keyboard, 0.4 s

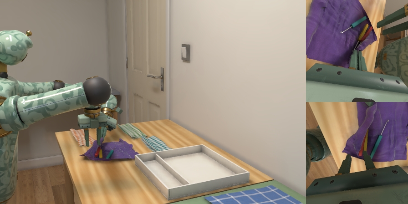R -254 450 1286, -3 100 5, 92 1 39, 36. L -245 481 1426, -10 67 -74, -73 -56 -40, 2. Base. Camera 521, 0 21 98, 100 1 0

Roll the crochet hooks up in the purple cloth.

R> a37 f13 s8 k2 e6 l1 L> z2
